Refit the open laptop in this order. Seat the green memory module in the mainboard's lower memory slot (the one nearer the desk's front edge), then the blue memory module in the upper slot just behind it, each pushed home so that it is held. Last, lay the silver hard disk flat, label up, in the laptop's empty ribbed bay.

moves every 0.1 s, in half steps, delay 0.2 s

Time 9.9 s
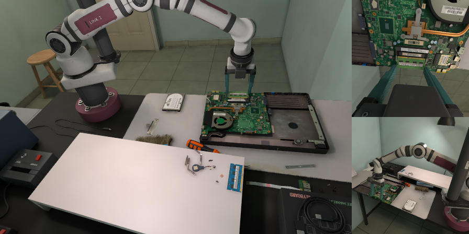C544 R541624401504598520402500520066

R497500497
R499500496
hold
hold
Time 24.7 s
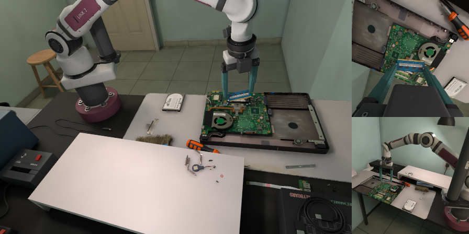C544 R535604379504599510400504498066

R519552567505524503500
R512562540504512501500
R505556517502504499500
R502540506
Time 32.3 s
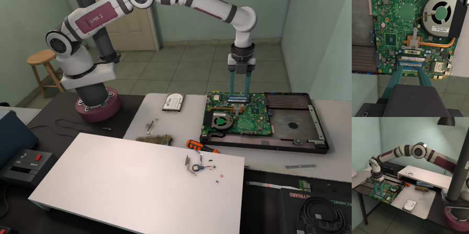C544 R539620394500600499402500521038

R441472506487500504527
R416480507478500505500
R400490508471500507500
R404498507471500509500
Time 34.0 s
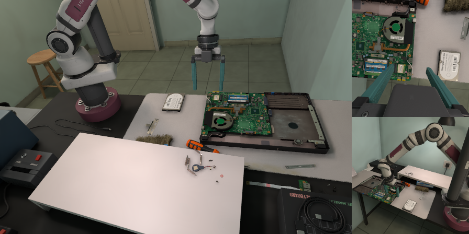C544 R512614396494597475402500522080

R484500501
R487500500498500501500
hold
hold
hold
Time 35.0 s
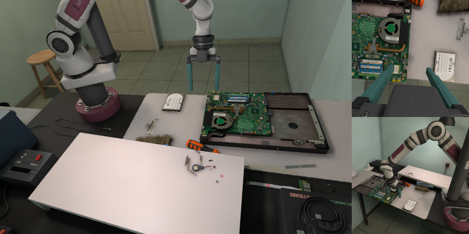C544 R508614396494596472402500522080

hold
R496500501
hold
hold
hold
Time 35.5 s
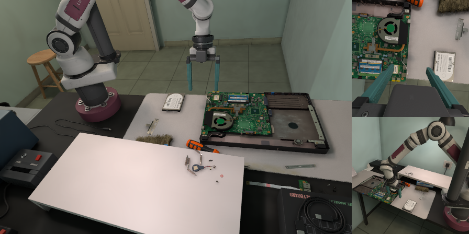C544 R508614397493596472402499522080

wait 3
R496500499503492501500
R489500499505480503500
R484500501510466505500
R480500502515454508500
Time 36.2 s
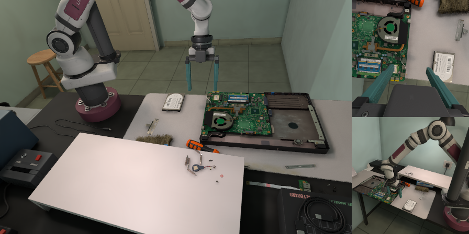C544 R507614397494596473401498515080

R477500501518446509500
R477500501519438509500
R478500503521436508500
R480500504521434506500
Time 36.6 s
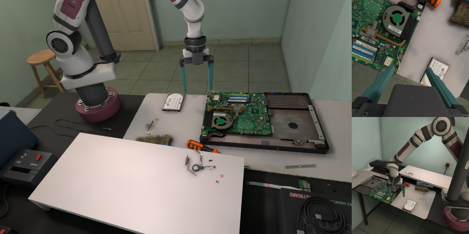C544 R502614397497599484403493476080

R480500504518434503500
R482498503517434501500
R482500503518434498500
R482500503518432497500
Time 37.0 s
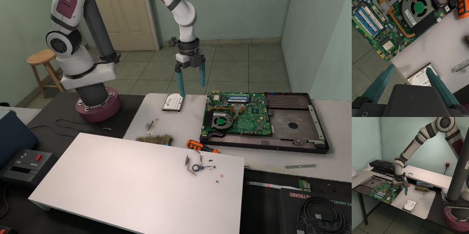C544 R498614398500600497426497433080

R482500503517432493500
R484500503516434491500
R484500503515434489500
R484500503515434487500
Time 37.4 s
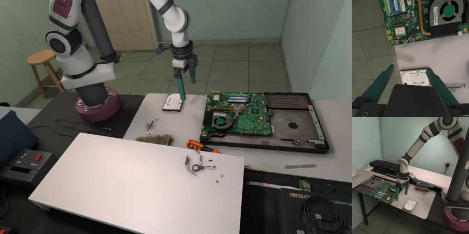C544 R494614398503599510467510406080

R482500503514434485500
R482500503514434483500
R484500503513434481500
R482500502512434479500
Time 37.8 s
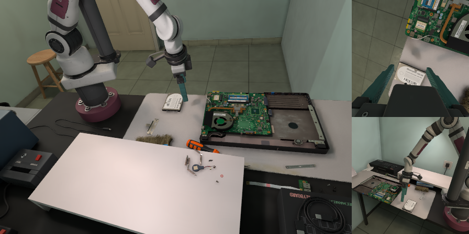C544 R491614399506597523515522404080

R482502502513436475500
R482502503513436473500
R480502504510436472500
R480504502510438472500
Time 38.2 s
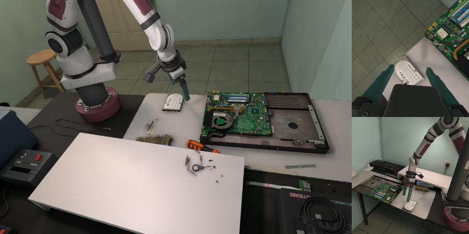C544 R488615399509594534555524420080

R478506503511440469500
R478510503511442467500
R477518501507448469500
R479526500506458473500
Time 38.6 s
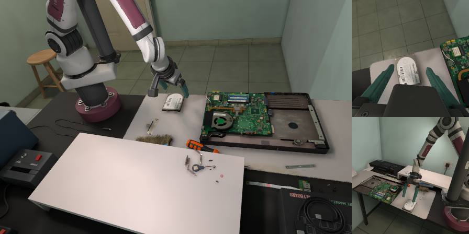C544 R483615400511588546588513455080

R485530500503476484500
R494530500
R498520501
hold
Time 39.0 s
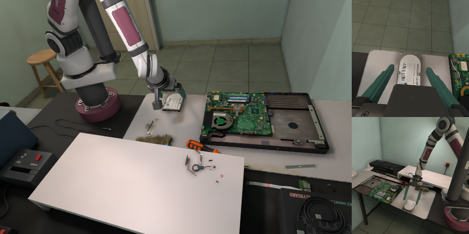C544 R480622400512584553598500478080

hold
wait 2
R502506499
R502512499
R502514499
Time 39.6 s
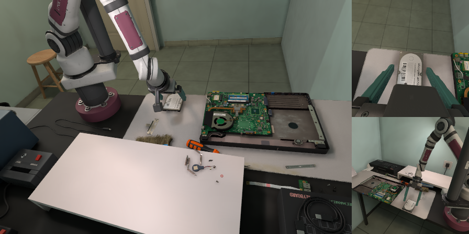C544 R480623400512584552598500478080

R500512500
hold
hold
hold
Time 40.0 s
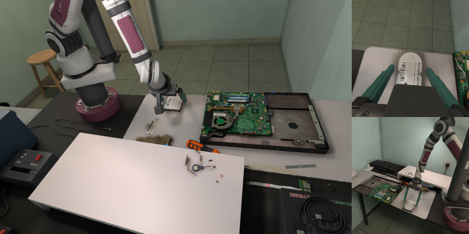C544 R480625400512584552598500478080

R500500500500500500460
R500500500500500500460
R500500500500500500460
R500500500500500500460
R500500500500500500490
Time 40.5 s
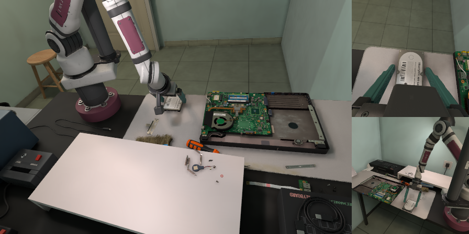C544 R480625400512584552598500478069

R500500500500500500490
R500494500500500500490
R500482500
R500470500
R500464500
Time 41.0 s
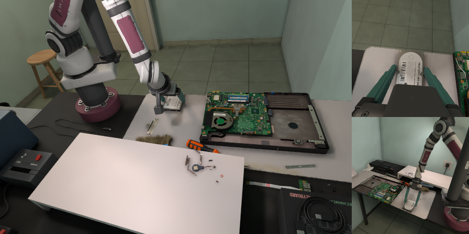C544 R480624400512585552598500478069

R500468500
R500484500501500502500
R500496500
hold
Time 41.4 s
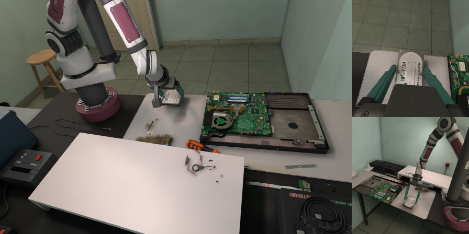C544 R480618400512585552598500478069

hold
R506488500
R516476497
R544476495500502500500
R570482491500508500500
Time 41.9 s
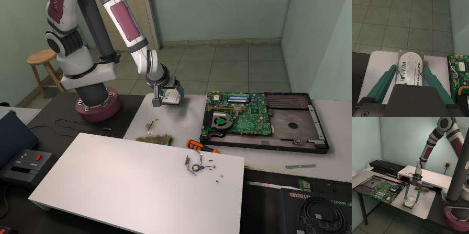C544 R481616400512585552597500478069

R591490489501522497500
R603496487501536497500
R610498485499546498500
R610498483499552498500
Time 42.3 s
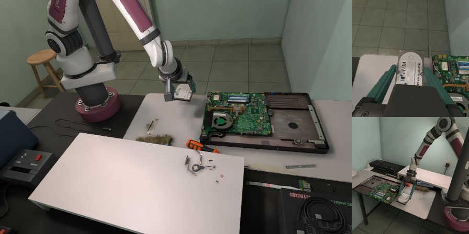C544 R496613398517585551595501468069

R609498481501558497500
R609498481501564497500
R609500481499566498500
R609500479499568498500
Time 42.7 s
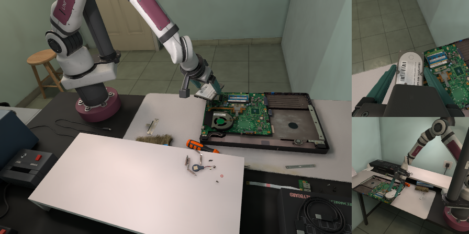C544 R519613395534584541576501435069

R608498477499568498500
R606498478499566498500
R604498478499562498500
R602498479499560498500
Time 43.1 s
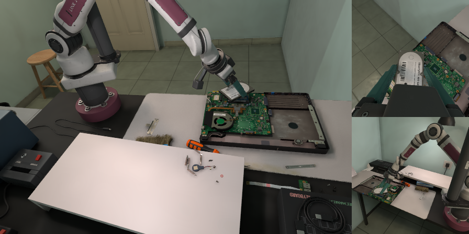C544 R542613391549585521537501407069

R603500481499554496500
R605502480499548496500
R595512483501538496500
R581524485499528496500
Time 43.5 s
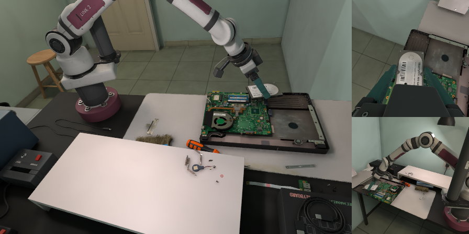C544 R563614387553585499497501400069

R551532490499514496500
R524532495
R508522498
hold
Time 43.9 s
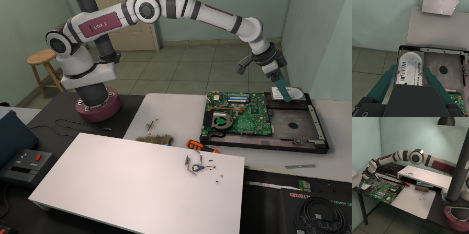C544 R577619384553584490480501402069

hold
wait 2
R501500502
R501504504
R501510504
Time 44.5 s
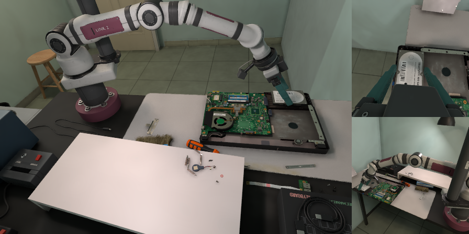C544 R578621384553584490480501402069

R501510502
R500510500
R499510498
R499508498
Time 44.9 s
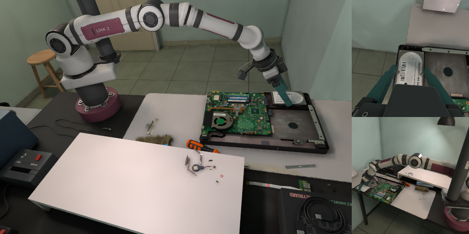C544 R578622385553584490481501402069

R499504498
R499502498
hold
hold
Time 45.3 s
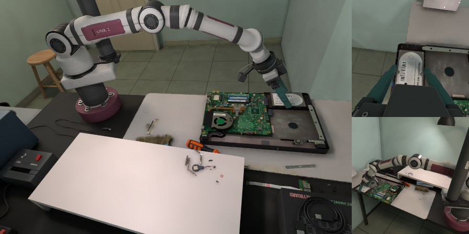C544 R578624384553584490481501402069

hold
R501500502500502500510
R501500502500502500504
R500496500
R500488500
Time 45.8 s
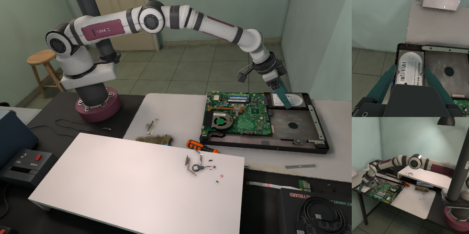C544 R578624384553584490480501402072

R500478500
R498466501
R486450502
R466432506
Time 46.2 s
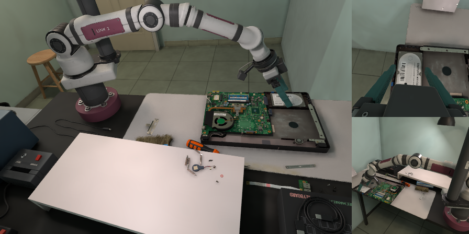C544 R578621384553584490480501402073

R454430508
R457446509
R468468506
R484486503
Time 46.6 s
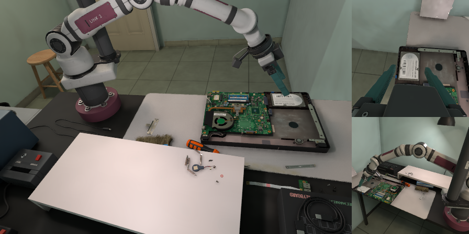C544 R571607386554584490480501402073

R496496501501500502500
hold
R500502500
hold
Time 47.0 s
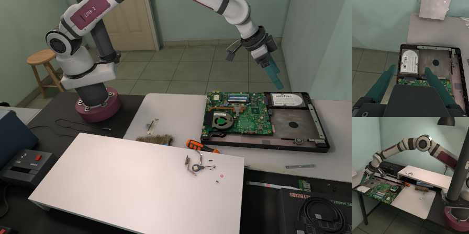C544 R568604386553584490480501402073

hold
hold
hold
hold
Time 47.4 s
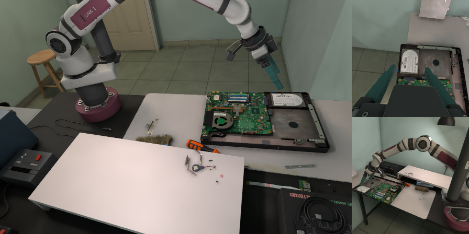C544 R568605386553584490480501402073

hold
hold
hold
hold
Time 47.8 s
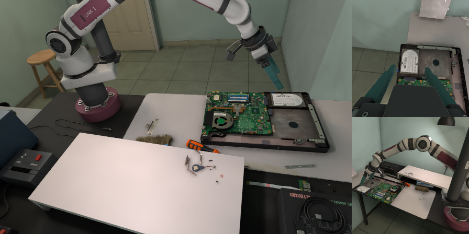C544 R568605386553584490480501402073

done
